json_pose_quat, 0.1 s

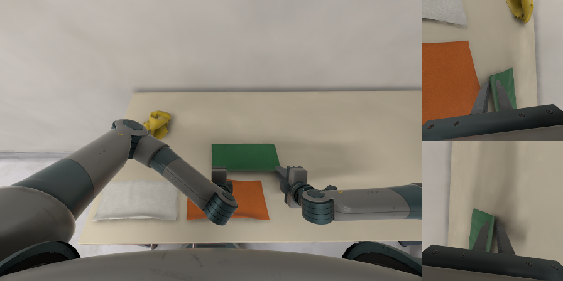R 431 -278 828, 71 0 -71, -71 0 -71, 20. L 430 -26 828, 71 0 -71, 71 0 71, 20. Base. Head 0 55. Camera 127 -2 1489, 57 0 -82, 0 -100 0
{"right": {"position": [0.431, -0.278, 0.828], "rotation": [0.272, -0.654, 0.652, -0.270], "gripper": 0.020}, "left": {"position": [0.430, -0.026, 0.828], "rotation": [0.271, 0.652, 0.655, 0.271], "gripper": 0.020}, "base": [0.000, 0.000, 0.000], "head": [0.001, 0.959]}

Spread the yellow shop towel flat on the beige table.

{"right": {"position": [0.414, -0.278, 0.833], "rotation": [0.257, -0.660, 0.658, -0.255]}, "left": {"position": [0.412, -0.025, 0.833], "rotation": [0.256, 0.658, 0.660, 0.257]}}
